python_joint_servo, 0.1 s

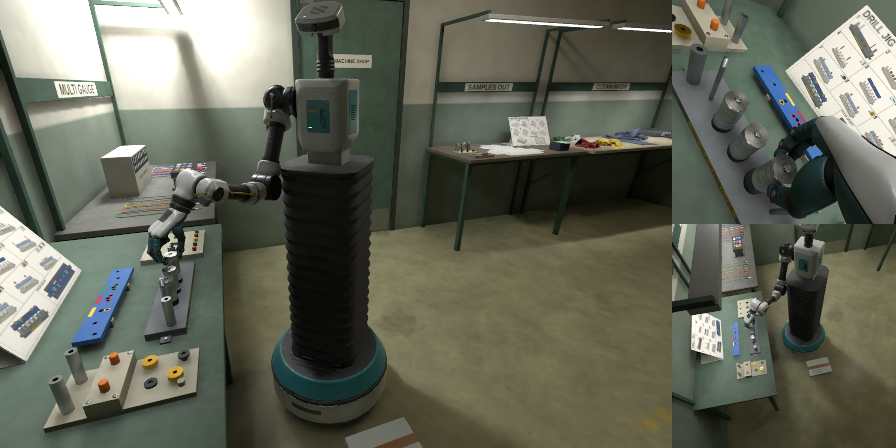R joints 25 -2 84 -15 -74 22, 571 -258 101, 0 0 -100, 93 -37 0, 27, tips 15 25 124, 24 68 125, 6 67 125, -10 43 56, -22 42 51. Torso joints 460. Base. Camera 1219 489 555, -87 -32 -38, -35 94 0
arm.servo_j([0.429, -0.029, 1.474, -0.269, -1.296, 0.378])
arm.gripper.move(0.027)
arm.move_thumb(0.015, 0.025, 0.124)
arm.move_index(0.024, 0.068, 0.125)
arm.move_middle(0.006, 0.067, 0.125)
arm.move_ring(-0.010, 0.043, 0.056)
arm.move_little(-0.022, 0.042, 0.051)
torso.move(0.460)
base.move(0.000, 0.000, 0.000)

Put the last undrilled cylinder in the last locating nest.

arm.servo_j([0.425, -0.029, 1.462, -0.270, -1.280, 0.382])
arm.gripper.move(0.012)
arm.move_thumb(0.018, 0.058, 0.111)
arm.move_index(0.021, 0.050, 0.119)
arm.move_middle(0.005, 0.051, 0.118)
arm.move_ring(-0.010, 0.043, 0.055)
arm.move_little(-0.021, 0.042, 0.051)
